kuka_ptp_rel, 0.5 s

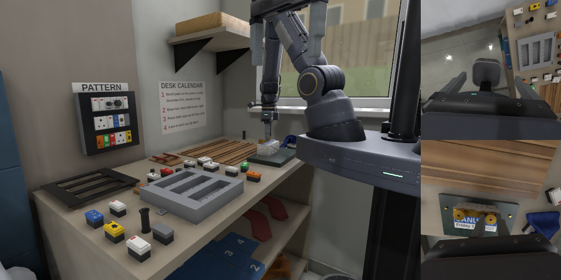R joints 96 15 -13 123 22 24 -68, -26 -501 871, 0 0 -100, -85 -52 0, 24. L joints -42 36 -5 73 -13 84 41, 444 -35 1147, 0 0 -100, 0 -100 0, 110. Torso joints 552. Base. Camera 777 249 1093, -53 -82 -21, -84 54 -3

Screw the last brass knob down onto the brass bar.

R: PTP_REL {A1 -9.46, A2 1.15, A3 -10.87, A4 -0.35, A5 6.44, A6 1.84, A7 49.05}
R: GRIP(13.9)
L: PTP_REL {A1 0.01, A2 0.00, A3 0.00, A4 0.08, A5 0.00, A6 -0.09, A7 0.01}
